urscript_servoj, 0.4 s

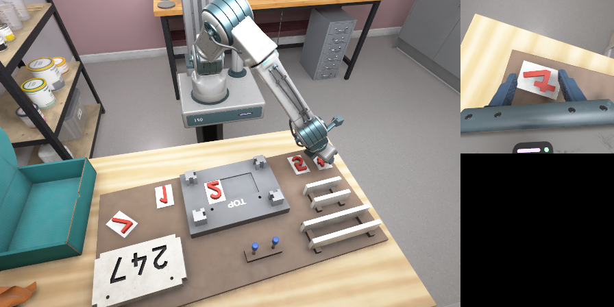R joints 0 45 34 104 19 37 76, 465 334 51, -24 52 -82, 91 42 0, 65. Torso joints 528. Base. Camera 953 -95 702, -64 13 -76, 20 98 0
servoj([-0.0015, 0.7908, 0.5993, 1.8181, 0.3256, 0.6466, 1.3216])
rq_move(105)
set_torso([0.528])
set_base([0.000, 0.000, 0.0000])

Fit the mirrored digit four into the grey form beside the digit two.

servoj([-0.0232, 0.8190, 0.5983, 1.8296, 0.3329, 0.5888, 1.3178])
set_base([0.000, 0.000, 0.0005])
